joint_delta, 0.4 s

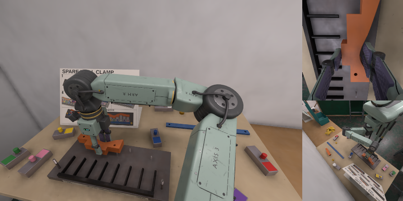R joints 14 110 -72 118 -64 95 10, 477 300 85, 0 0 -100, 99 15 0, 41. Torso joints 579. Base. Camera 241 28 480, 80 27 -54, 32 -95 0

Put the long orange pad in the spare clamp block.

R504494494502497495502491
